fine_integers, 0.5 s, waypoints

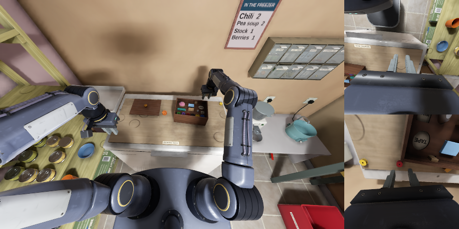R 697 -237 103, 12 2 -99, -15 99 0, 35. L 292 289 262, 0 0 -100, 1 100 0, 20. Base. Head 2 53. Camera 47 3 737, 60 2 -80, 4 -100 0
69653,-23653,10295,-2298,30068,130,3539,29249,28861,26241,-86,-31396,63,2006,0,0,0,360,9260

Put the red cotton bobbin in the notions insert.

70847,-24450,6248,-1075,29996,60,3539,29254,28875,26237,-85,-31392,60,2006,3,-4,0,360,9260
